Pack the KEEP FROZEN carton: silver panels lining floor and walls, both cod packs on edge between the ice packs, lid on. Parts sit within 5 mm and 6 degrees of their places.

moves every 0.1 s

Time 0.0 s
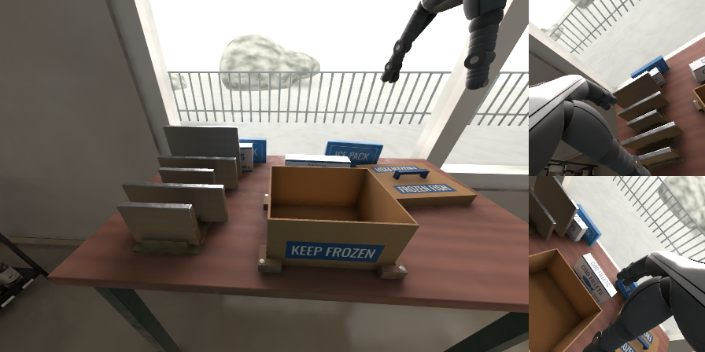C532 R556501318500600500477500597096t515488623i521606624m504606625e610503275 L471476306500600500523500403096t515512623i521394624m504394625e439480250 E487532

hold
R500497499 L500497499
R500491498e496499508 L501491498e502492497
R501483497501500500500e494495511 L501483496501500500500e503485495
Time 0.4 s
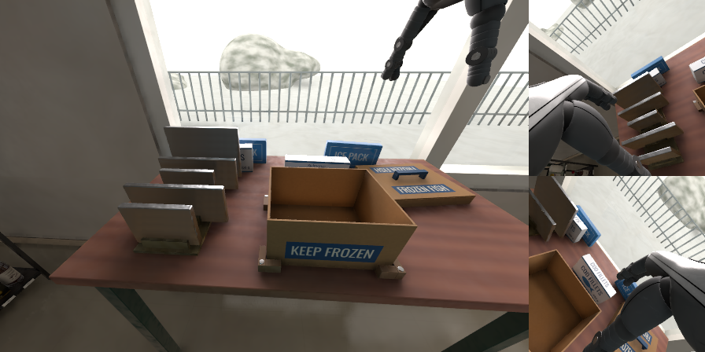C532 R555501319500600500477500597096t515488623i521606624m504606625e609505277 L471475306500600500523500403096t515512623i521394624m504394625e439481250 E487532

R501477497e492489509 L501476496e508481494
R500473498e490483507 L500472498e518479493
R500474500e492480502 L500474500e518479493
R500479500e496481498 L500479500e510481495
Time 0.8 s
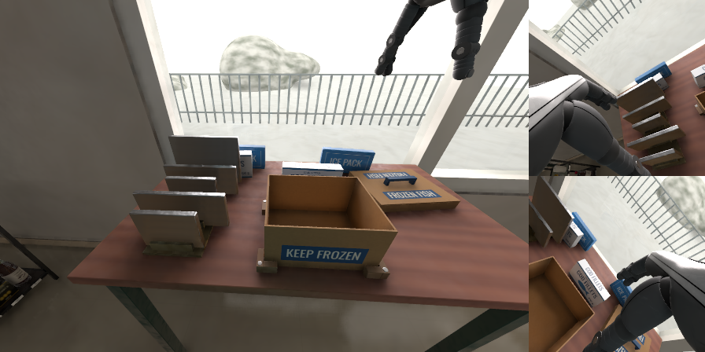C532 R555499323500600501477499597096t515488623i521606624m504606625e604508285 L470474310500600501523501403096t515512623i521394624m504394625e444482252 E487532

R500479500e498481497 L500480501e510481495
R500480501e497481497 L500480502e511481495
R500479501e497480497 L500479501e513481494
R500480501e497481497 L500479501e515481494
